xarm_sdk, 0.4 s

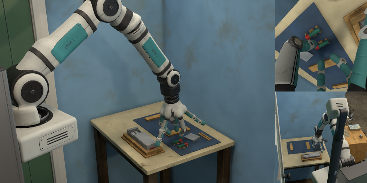R 650 -81 51, 14 -2 -99, 24 97 2, 43, tips 0 -28 147, 113 -36 130, 18 25 146, -17 24 147, -111 -36 131. Camera -486 -1097 828, 63 69 -36, 72 -69 -4
arm.set_servo_cartesian([649.9, -81.4, 50.8, 179.0, 8.1, 165.8])
arm.set_gripper_position(230)
arm.move_thumb(0.0, -28.2, 146.7)
arm.move_index(112.5, -36.4, 129.5)
arm.move_middle(17.9, 24.9, 146.3)
arm.move_ring(-17.2, 23.9, 146.7)
arm.move_little(-110.5, -35.7, 131.4)

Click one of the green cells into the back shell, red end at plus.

arm.set_servo_cartesian([652.7, -81.4, 26.6, 180.1, 0.2, 166.0])
arm.set_gripper_position(126)
arm.move_thumb(0.0, -18.7, 146.7)
arm.move_index(112.7, -36.5, 129.8)
arm.move_middle(11.4, 15.6, 146.5)
arm.move_ring(-11.4, 15.8, 147.0)
arm.move_little(-113.6, -36.6, 128.2)
